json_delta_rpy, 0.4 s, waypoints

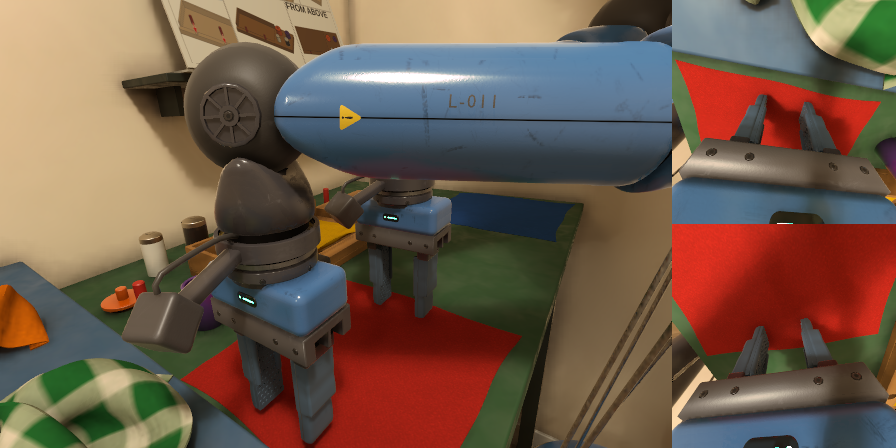R 346 193 22, -1 0 -100, 100 0 -1, 44. L 347 383 22, 0 0 -100, 100 1 0, 44. Base. Camera 170 531 249, 59 -74 -33, -79 -61 -6

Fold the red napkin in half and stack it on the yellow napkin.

{"right": {"position": {"x": 0.0, "y": -0.1, "z": -10.2}, "rotation": {"roll": 0.1, "pitch": 0.0, "yaw": 0.0}}, "left": {"position": {"x": 0.2, "y": -0.6, "z": -9.7}, "rotation": {"roll": 0.0, "pitch": -0.1, "yaw": 0.0}}}
